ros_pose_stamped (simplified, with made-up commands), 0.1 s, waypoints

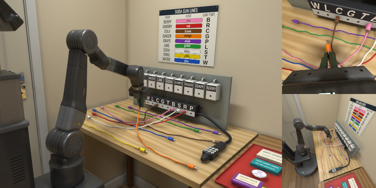R 594 68 102, 35 13 -93, 35 -94 0, 8. Base. Camera -368 -861 501, 70 68 -24, 70 -72 1
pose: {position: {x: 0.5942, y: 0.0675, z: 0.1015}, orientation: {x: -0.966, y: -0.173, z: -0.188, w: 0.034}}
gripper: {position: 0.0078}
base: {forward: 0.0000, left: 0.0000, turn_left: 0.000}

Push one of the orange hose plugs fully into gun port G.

pose: {position: {x: 0.6449, y: 0.0443, z: 0.0945}, orientation: {x: -0.979, y: -0.070, z: -0.190, w: 0.013}}
gripper: {position: 0.0000}
base: {forward: -0.0004, left: 0.0000, turn_left: 0.000}
